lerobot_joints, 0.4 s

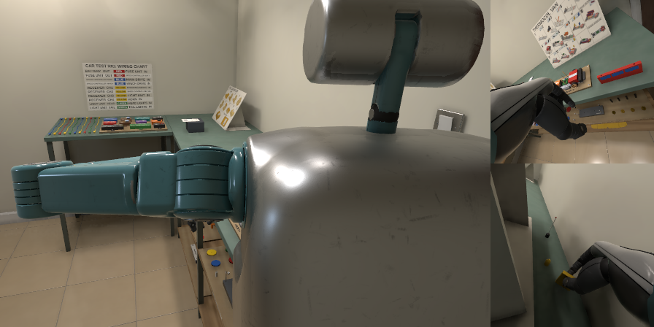R joints 25 19 2 87 10 -60 25, 595 -370 46, 24 11 -97, 90 -41 18, 0, tips 15 38 124, 16 56 125, 6 44 68. L joints 63 71 -72 113 81 -46 -7, 443 270 112, -2 -1 -100, -69 72 1, 25, tips 15 -19 124, 15 -75 126, 6 -43 74. Torso joints 361. Base. Camera -372 219 600, 93 -7 -35, -7 -100 4
{"right_j1.pos": 25.2, "right_j2.pos": 18.5, "right_j3.pos": 2.4, "right_j4.pos": 87.0, "right_j5.pos": 9.7, "right_j6.pos": -60.3, "right_j7.pos": 24.7, "right_grip.pos": 0, "right_thumb_x.pos": 15.0, "right_thumb_y.pos": 38.2, "right_thumb_z.pos": 123.7, "right_index_x.pos": 16.1, "right_index_y.pos": 56.2, "right_index_z.pos": 124.6, "right_middle_x.pos": 6.4, "right_middle_y.pos": 43.6, "right_middle_z.pos": 68.5, "left_j1.pos": 62.8, "left_j2.pos": 71.2, "left_j3.pos": -72.1, "left_j4.pos": 113.0, "left_j5.pos": 81.1, "left_j6.pos": -46.0, "left_j7.pos": -7.2, "left_grip.pos": 26, "left_thumb_x.pos": 15.0, "left_thumb_y.pos": -18.7, "left_thumb_z.pos": 124.1, "left_index_x.pos": 15.3, "left_index_y.pos": -74.8, "left_index_z.pos": 125.5, "left_middle_x.pos": 6.3, "left_middle_y.pos": -43.1, "left_middle_z.pos": 73.9, "t1.pos": 361.0, "forward.pos": 0.0, "left.pos": 0.0, "turn_left.pos": 0.0}

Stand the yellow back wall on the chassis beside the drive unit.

{"right_j1.pos": 14.8, "right_j2.pos": 27.2, "right_j3.pos": 5.3, "right_j4.pos": 100.0, "right_j5.pos": 28.3, "right_j6.pos": -62.6, "right_j7.pos": 14.1, "right_grip.pos": 0, "right_thumb_x.pos": 16.1, "right_thumb_y.pos": 45.6, "right_thumb_z.pos": 121.0, "right_index_x.pos": 17.1, "right_index_y.pos": 49.0, "right_index_z.pos": 121.9, "right_middle_x.pos": 6.4, "right_middle_y.pos": 43.6, "right_middle_z.pos": 65.3, "left_j1.pos": 62.8, "left_j2.pos": 71.2, "left_j3.pos": -72.1, "left_j4.pos": 113.0, "left_j5.pos": 81.0, "left_j6.pos": -46.0, "left_j7.pos": -7.2, "left_grip.pos": 27, "left_thumb_x.pos": 15.1, "left_thumb_y.pos": -18.7, "left_thumb_z.pos": 124.0, "left_index_x.pos": 15.4, "left_index_y.pos": -75.1, "left_index_z.pos": 125.5, "left_middle_x.pos": 6.3, "left_middle_y.pos": -43.1, "left_middle_z.pos": 74.1, "t1.pos": 361.0, "forward.pos": -0.1, "left.pos": 0.2, "turn_left.pos": 0.0}
